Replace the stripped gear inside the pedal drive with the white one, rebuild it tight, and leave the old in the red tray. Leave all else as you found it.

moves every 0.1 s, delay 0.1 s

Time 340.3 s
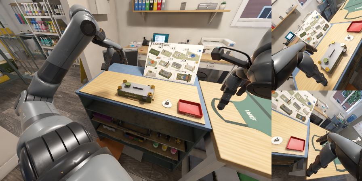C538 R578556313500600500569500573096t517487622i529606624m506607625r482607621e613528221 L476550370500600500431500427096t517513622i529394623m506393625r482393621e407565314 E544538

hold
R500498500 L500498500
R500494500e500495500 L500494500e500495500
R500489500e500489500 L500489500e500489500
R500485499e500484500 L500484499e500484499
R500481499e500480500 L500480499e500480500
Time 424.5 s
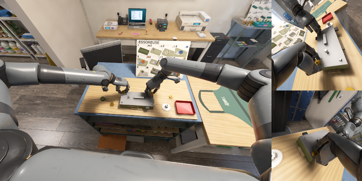C553 R530640349499600500410499456017t516529623i525562625m506563625r486542556e597556295 L479638354500600500407499463017t518471623i525438624m506438625r487458556e396546298 E506553

R499499500500473499500 L499500498501473500500
R499499500501468499500 L498501498501468500500
R500500500501461500500 L498501498500460500500
R500500500500456500500e460501514 L498500498500455500500
R499499501500454499500 L499501499501454500500
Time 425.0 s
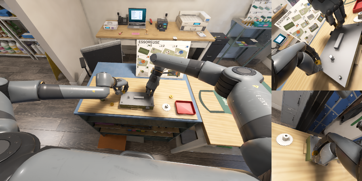C553 R530640349499600500454499411017t516528624i525562625m506563624r486542556e583559302 L479638354500600500448500415017t517471623i525438624m506437625r487458556e391558291 E506553

R499500501501454499500e465497509 L499501499501453501500
R498500500501454499500 L499500498500453501500
R498499500501459499500 L499500498500458501500
R498499500501466499500e489495502 L499500498500466501500e523520512
R499500499501478500500 L499500498500478501500t499487496r500499500
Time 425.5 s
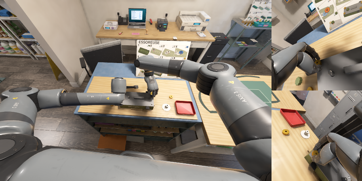C553 R530640349499600499534500406017t517528624i525562625m506562624r486542556e566558306 L479638354501600501529501404017t518471623i525438624m506438625r487458556e401575294 E506553

R498500499500491500500
L499500498500498501500
hold
R499499499501500500500 L499499499500500500500
hold
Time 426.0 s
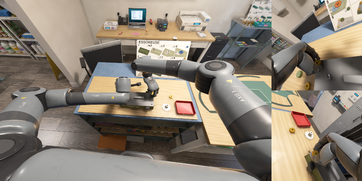C553 R530640349499600499547499412017t517528624i525562625m506562624r486542556e565557307 L479638354500600501542501409017t517472623i525438624m506438625r486457556e405578297 E506553

R498500499
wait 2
Rt501509498i500495499m500496499 L499500498t500492498i500503499m500507497
R499500498500501500500t500501500i500499500m500499500 L499500497500501501500t500499500i500501500m500501500
Rt500499500i500501500m500501500 L499500497500502501500t500501500i500499500m500499500
R499500499500503500500t500499500i500501500m500502500 L499500498500504501500t500502500i500499500m500499500
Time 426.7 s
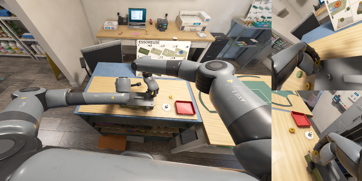C553 R530640349500600499546500411019t517527624i525563625m506563625r486542556e565557307 L479638354500600501541501409019t517473623i525438624m506437626r486457556e405578297 E506553

R499500499501513500500t500498500i500502500m500503500 L499500498500513500500t500502500i500498500m500498500
R499500500501525500500t500498500i500503500m500503500 L499500497500525500500t500503500i500498500m500498500
R500500501500539500500t500493500i501509499m500507500r500499503 L499501496500539500500t500505500i501493500m500491499r500501503
R501499501500549500500t500495499i501507499r500498506e522501496 L499501497499549500500t500503500i501492500m500493499r500502506e472468485
R502500501500552500500t500498500r500497507 L499500497500553500500i501493500r500502507
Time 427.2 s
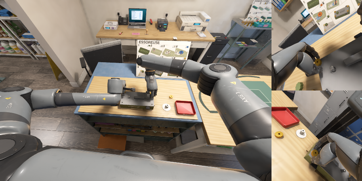C553 R530640349500600500501500400030t517522624i526569625m506568625r487542558e569559306 L479639354500600501496501400029t517477623i525431624m506431625r487458558e398573293 E506553

R502499500500551501500r500499506e540496490 L499499498500553500500i500497500r500501506
R502500498500546501500r500500505 L499499499500547499500i500501500r500501505
R502499499500540501500 L500498501500540499500
R500499499500535501500e531493487 L500499501500535499500r500500502
R500500499500529500500 L499499502500530499500
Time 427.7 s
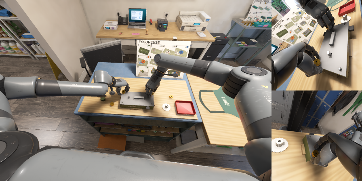C553 R530639349500600500424500435033t517522624i526572625m506571625r487540566e588557301 L479638353499600500420500440033t517478623i526428624m506428625r487460566e392554292 E506553

R500500499500526500500 L499499502500526500500
R500500499500525501500 L499499502500525501500
R500500499501526501500e519489488 L500499500500526501500
R500500499501530500500 L501499499500531500500
R500499499500537500500 L500500500499538500500
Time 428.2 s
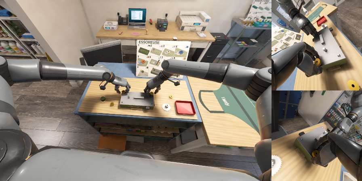C553 R530640349500600500402501482033t517522624i526572625m506571625r487540566e599553294 L478639354499600501401499487033t517478623i526429624m506428625r487460567e398545300 E506553

R500500499500537500500e511471491 L499500500499538500500
R500500500501528500500 L500499500499529500500
R500500500501519500500 L500500500499520500500
R499500500500516500500 L500500499500516500500
R499500500500516500500e492480503 L500500499500516500500e513502508
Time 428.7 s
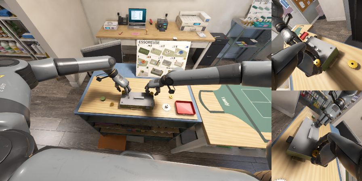C553 R530640349501600500406501535033t517522624i526572625m506571625r487540566e604539291 L479638354501600500409501541033t517478623i526429624m506428625r487460567e405554305 E506553

R499499500500515500500 L501500500500515501500
R499500499500514501500 L501500501500514501500
R501501499500514501500 L501500500500513501500
R501500500500519500500 L501500500500518500500
R500500500501529500500 L500500500500529500500
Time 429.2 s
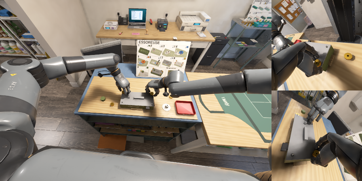C553 R529640348500600499420501560033t517522624i526572625m506571625r487540566e607541288 L479638353500600500425500566033t517478623i526429624m506428625r487460567e412556309 E506553

R501500500501540500500 L499500501500540501500e534505515
R501500500501548500500 L500500502500548501500
R499500500501552500500e489534504 L501500502500551500500e539502513
R498500501501553500500 L501500501500553501500
R498499501501549499500 L500499501501549501500
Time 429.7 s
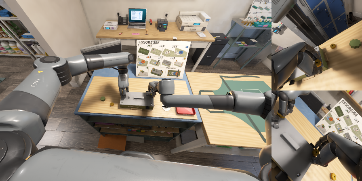C553 R529640348500600499491501600033t517522624i526572625m506571625r487540566e610563282 L479638354501600499498501600033t517478623i526429624m506428625r487460567e428559316 E506553

R499500501500541499500e473520517 L500500499501540501500e516496504
R498500500500528499500 L500500498500528501500
R499500500500513499500 L500500499500513501500
hold
hold
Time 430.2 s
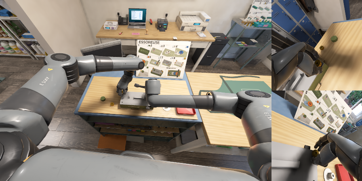C553 R529640349500600500544500590033t517522624i526572625m506571625r487540566e600572289 L479638354499600500550501587033t517478623i526429624m506428625r487460567e437557318 E506553

L500500500500500500500
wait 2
Rt500506500i500495500m500494500 L500499499t500496500i500504500m500505500
R500499501
R499499501500499500500t500506500 L500500499501499499500i500504500m500505500
Rt500505500i500495500m500494500 L500500500t500497500i500504500m500505500
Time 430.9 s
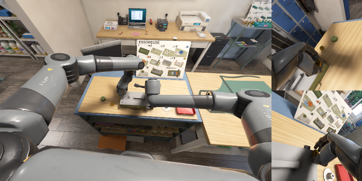C553 R529639349500600499544500590026t517526624i525569625m506567625r487540566e600572289 L479638354499600500550501587027t517475623i525431624m506432625r487460567e437557318 E506553

Rt500505500i500495500m500494500 L500500500500499500500t500502500i500504500m500505500
R500500500500499500500t500500499m500499499 Li500504500m500505500
Ri500495500m500500499 Li500505500m500505500
R500500499500497500500t500508498i500498499m500495498 L499500500500497500500i500504500m500501500
R500500499500489500500t501514497i500496499m500492498r500500497 L499499500500488500500t500499500i500501500m500501499
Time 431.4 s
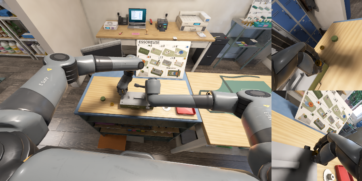C553 R529639349500600499542500591021t517527624i525564625m506565625r487540566e600572289 L479638354500600500549500587023t517476623i525437625m506438625r487460567e436557318 E506553

R500500499500478500500t501514497i500496498 L500500500500478500500t500493499i500502499m500503498r500500499
R500500499500466500500i500495498r500500497e521481488 L500500500500466500500t501487497i500504498m500507497r500500497e489501498
R500500499499457500500t500513497m500492497r500500497 L500500501500457500500t501484496i500506498m500508497
R500500499499453500500i500494499r500500497 L500500501500454499500t501488497r500500497
R500500499500453501500t500515496m500491497e515472492 L499499500500453499500t501488497i499507498m500508497r500500497e467497490
